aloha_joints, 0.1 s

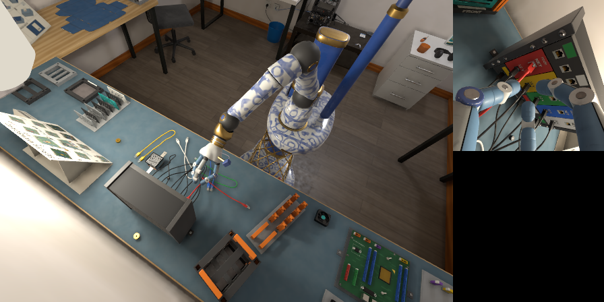R joints 18 28 -16 110 115 30 -67, 643 -243 213, 84 -7 -53, 19 -89 42, 24, tips 0 -20 146, 17 10 147, -18 10 147. Torso joints 515. Base. Camera 905 -46 953, -49 -18 -85, -44 89 7
[0.314, 0.483, -0.284, 1.914, 2.008, 0.528, -1.168, 0.17, 0.000, -0.020, 0.146, 0.017, 0.010, 0.147, -0.018, 0.010, 0.147, 0.515, 0.000, 0.000, 0.000]

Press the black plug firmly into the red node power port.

[0.327, 0.386, -0.287, 1.968, 1.901, 0.517, -1.088, 0.17, 0.000, -0.021, 0.147, 0.017, 0.010, 0.147, -0.017, 0.010, 0.146, 0.515, 0.000, 0.000, 0.000]
